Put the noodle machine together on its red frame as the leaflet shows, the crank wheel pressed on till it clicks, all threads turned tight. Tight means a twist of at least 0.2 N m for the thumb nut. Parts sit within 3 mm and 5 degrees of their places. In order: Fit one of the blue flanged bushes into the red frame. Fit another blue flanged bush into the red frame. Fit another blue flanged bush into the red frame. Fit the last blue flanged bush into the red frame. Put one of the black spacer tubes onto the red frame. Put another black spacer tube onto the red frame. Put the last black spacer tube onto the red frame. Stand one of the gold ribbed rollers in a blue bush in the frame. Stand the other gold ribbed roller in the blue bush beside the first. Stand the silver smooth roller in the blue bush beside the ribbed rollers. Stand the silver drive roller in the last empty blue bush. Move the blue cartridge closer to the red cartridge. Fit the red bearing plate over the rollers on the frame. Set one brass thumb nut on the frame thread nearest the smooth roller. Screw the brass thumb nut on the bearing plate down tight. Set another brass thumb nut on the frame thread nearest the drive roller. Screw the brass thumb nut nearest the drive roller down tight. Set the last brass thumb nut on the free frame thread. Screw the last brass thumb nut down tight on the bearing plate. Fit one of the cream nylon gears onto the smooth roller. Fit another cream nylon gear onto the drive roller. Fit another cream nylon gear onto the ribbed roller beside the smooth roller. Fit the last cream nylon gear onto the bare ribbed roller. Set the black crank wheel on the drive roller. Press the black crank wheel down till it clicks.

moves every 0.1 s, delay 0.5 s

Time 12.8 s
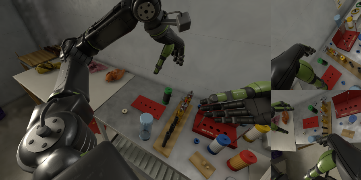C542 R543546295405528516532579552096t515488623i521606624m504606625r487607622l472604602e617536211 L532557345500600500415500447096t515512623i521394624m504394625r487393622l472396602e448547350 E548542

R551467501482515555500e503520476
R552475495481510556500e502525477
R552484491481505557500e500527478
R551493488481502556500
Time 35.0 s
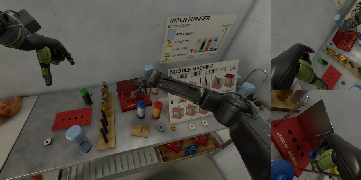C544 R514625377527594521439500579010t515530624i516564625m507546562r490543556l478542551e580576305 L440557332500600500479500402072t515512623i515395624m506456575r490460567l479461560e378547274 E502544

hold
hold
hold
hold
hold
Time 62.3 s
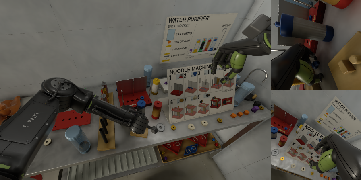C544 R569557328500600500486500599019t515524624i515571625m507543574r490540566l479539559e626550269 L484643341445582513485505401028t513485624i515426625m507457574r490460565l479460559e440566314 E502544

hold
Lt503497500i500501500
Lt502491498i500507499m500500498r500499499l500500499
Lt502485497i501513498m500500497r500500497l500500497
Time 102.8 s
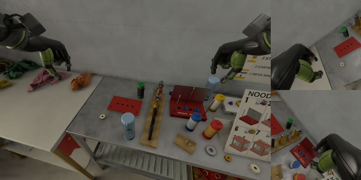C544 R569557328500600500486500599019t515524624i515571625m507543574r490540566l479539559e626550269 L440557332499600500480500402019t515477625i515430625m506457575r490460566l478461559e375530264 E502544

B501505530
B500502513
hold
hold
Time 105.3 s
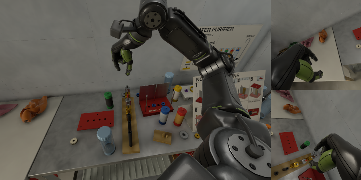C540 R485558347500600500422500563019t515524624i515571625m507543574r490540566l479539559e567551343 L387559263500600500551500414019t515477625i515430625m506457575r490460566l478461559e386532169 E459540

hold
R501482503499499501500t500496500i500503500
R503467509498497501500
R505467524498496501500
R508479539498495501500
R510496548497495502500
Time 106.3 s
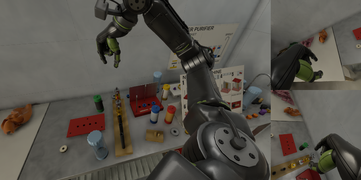C540 R479548351499600498417501555024t515520624i515574625m507543574r490540566l479539559e557548348 L385559256500600500557500418019t515477625i515430625m506457575r490460566l478461559e391532162 E456540

R509517549498495502500
R508522547498496501500
R508529543498496501500
R507538533498495501500
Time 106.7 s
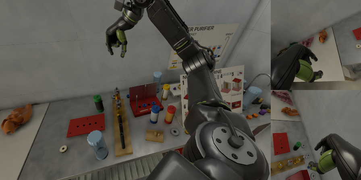C540 R483550373497600493413501549024t515520624i515574625m507543574r490540566l479539559e559551347 L385559256500600500557500418019t515477625i515430625m506457575r490460566l478461559e390532162 E456540

R505544523498495502500e496511501
R503547512
R501546503500499501500
R500545499500499501500
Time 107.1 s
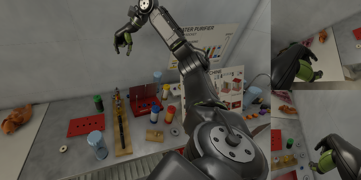C540 R487558394495599488410501543024t515520624i515574625m507543574r490540566l479539559e555553348 L386559256500600500557500418019t515477625i515430625m506457575r490460566l478461559e391532162 E456540

R500543499
R500543498
R500543498
R500543499
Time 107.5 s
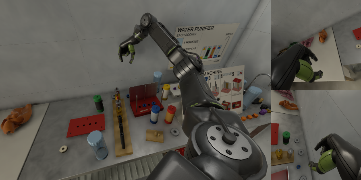C540 R489577405494599484407500537024t515520624i515574625m507543574r490540566l479539559e553558349 L386559255500600500557500418019t515477625i515430625m506457575r490460566l478461559e391532162 E456540

R500543499500500500500
R501544498
R501543498e499513497
R500538499
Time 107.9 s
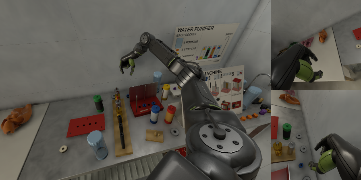C540 R489597405493598484407500536024t515520624i515574625m507543574r490540566l479539559e556567347 L386559255500600500557500418019t515477625i515430625m506457575r490460566l478461559e391532162 E456540

R500532499
R500519498
hold
R500498499
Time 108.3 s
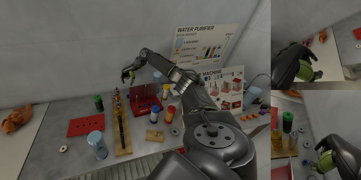C540 R489616405494598483407500536024t515520624i515574625m507543574r490540566l479539559e557574345 L386559255500600500557500418019t515477625i515430625m506457575r490460566l478461559e391532162 E456540

hold
hold
hold
hold
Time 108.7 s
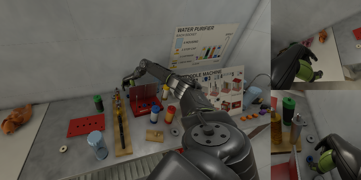C540 R489630405494598483407500536024t515520624i515574625m507543574r490540566l479539559e556579344 L386559255500600500557500418019t515477625i515430625m506457575r490460566l478461559e391532162 E456540

R499498499
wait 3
R502507499
R502516500
R502520500
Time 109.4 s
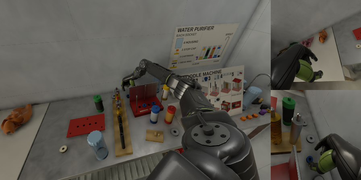C540 R488630405493598484407500536024t515520624i515574625m507543574r490540566l479539559e556579344 L386559255500600500557500418019t515477625i515430625m506457575r490460566l478461559e391532162 E456540

R502518500
R501516499
R500514499
R500508499
hold
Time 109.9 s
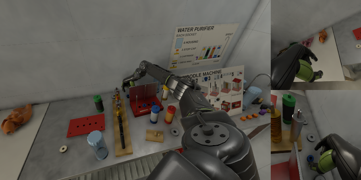C540 R489633406493598484407500536024t515520624i515574625m507543574r490540566l479539559e555580344 L386559255500600500557500418019t515477625i515430625m506457575r490460566l478461559e391532162 E456540

hold
Rt500506500i500495500
Rt500512500i500489500
Ri500489500
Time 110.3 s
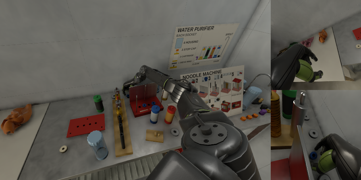C540 R489641406494598484407500536024t515520624i515574625m507543574r490540566l479539559e553583344 L386559255500600500557500418019t515477625i515430625m506457575r490460566l478461559e391532162 E456540

Rt500501500i500498500
Rt501507498i501492498m500500498r500500498l500501499
Rt502516495i503485495m500500497r500500497l501501498
Rt502520493i503481493m500500497r500500497l501501497
Rt502519494m500500497r500500497
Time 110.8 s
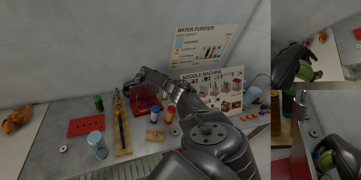C540 R489642406494598484407500536016t515525624i515569625m507543574r490540566l479539559e553584344 L386559255500600500557500418019t515477625i515430625m506457575r490460566l478461559e391532162 E456540

Rt502519494i503481494m500500497r500500497l500500498
Rm500500497r500500497l500500498
Rt502520494m500500497r500500497l500500498
R500496498m500500497l500501498
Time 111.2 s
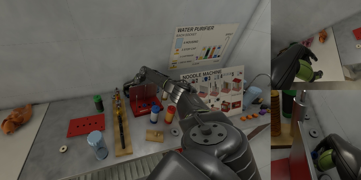C540 R489642406494598484407500536009t515530624i515564625m507543573r490540564l479539558e553584343 L386559255500600500557500418019t515477625i515430625m506457575r490460566l478461559e391532162 E456540

R500483498i502481493m500500497r500501497l500501498
R501468499
R501454500m500500497l500501498
R501447499m500501498r499501499
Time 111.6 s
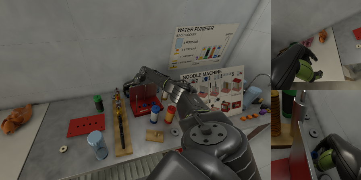C540 R489642406494598484407500536009t515530624i516563625m507543569r490540561l479540555e553584343 L386559255500600500557500418019t515477625i515430625m506457575r490460566l478461559e391532162 E456540

R500445499e506477505
R500446499
R500445499m500501499r500501499
R500445499
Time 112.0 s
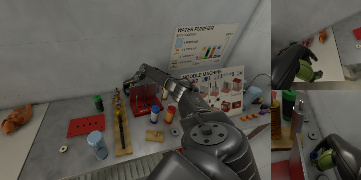C540 R489635406494598484407500536009t515530624i516564625m507544565r490541558l479541552e555581344 L386559255500600500557500418019t515477625i515430625m506457575r490460566l478461559e391532162 E456540

R500450499
R500457499500501500500
R501465497500507500500
R503472495500514500500
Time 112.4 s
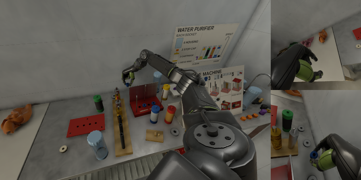C540 R489613406493598484407500536009t515530624i516564625m507544563r490542557l478542551e558572346 L386559255500600500557500418019t515477625i515430625m506457575r490460566l478461559e391532162 E456540

R507478490500518500500
R509483486500519500500
R511490482500518500500
R512496479500518500500
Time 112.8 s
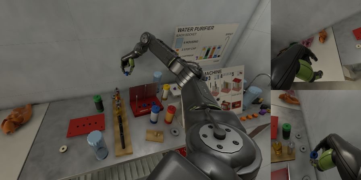C540 R489592406493598484407500537009t515530624i516564625m507545562r490542556l478542551e556565348 L386559255500600500557500418019t515477625i515430625m506457575r490460566l478461559e391532162 E456540

R512501478499518500500
R512503478499518500500
R512503478500519500500
R512503478500519500500
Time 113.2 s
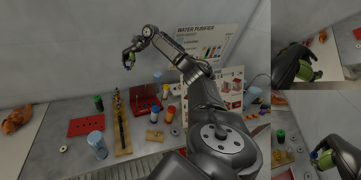C540 R491583402490599486419500558009t515530624i516564625m507545562r490542556l478542551e564562345 L386559255500600500557500418019t515477625i515430625m506457575r490460566l478461559e391532162 E456540

R512503478499518501500
R512504478499518500500
R512505479500518500500t503519494r500501500
R511506479500519500500
